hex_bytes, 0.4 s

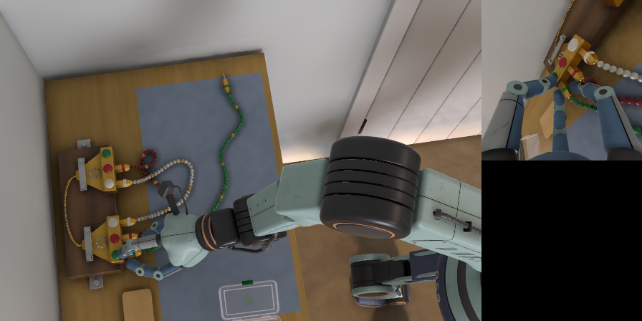R -178 1259 225, -86 50 -12, 50 87 7, 17, tips 0 -17 146, 7 17 145, -15 3 146. Base. Camera 1299, 1 96 30, 100 -1 0

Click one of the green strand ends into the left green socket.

7EF8657A4800800800CC780080080086D7C57FF80681D7F77FC8017FF
